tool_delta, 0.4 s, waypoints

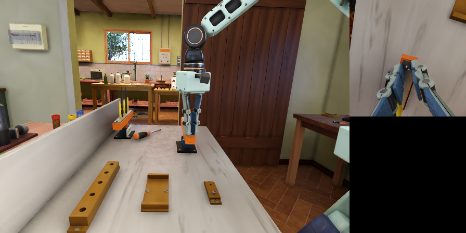R 59 173 600, 0 100 0, -84 0 -54, 15. Base. Camera 293, 1 22 98, 100 -3 0

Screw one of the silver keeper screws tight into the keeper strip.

R501500508499500484492 B500500500
